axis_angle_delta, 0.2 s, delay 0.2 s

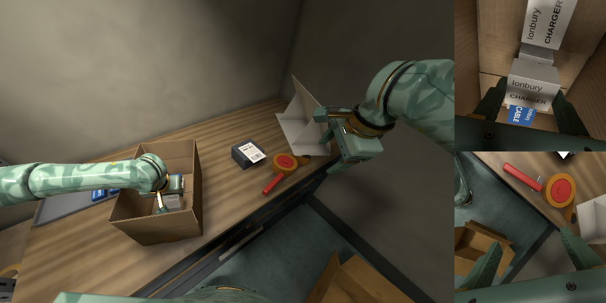R 425 -254 282, 27 -1 -96, 96 0 27, 80. L 391 219 87, 26 5 -96, -19 98 0, 59. Base. Head 3 45. Camera 127 4 580, 71 4 -71, 5 -100 0

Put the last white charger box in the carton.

right position: 0.0 0.0 0.0
left position: 0.0 -0.1 -0.8; rotation: 0.53 0.75 0.39 0.1; gripper: 4.9
base: 0.0 0.0 0.0
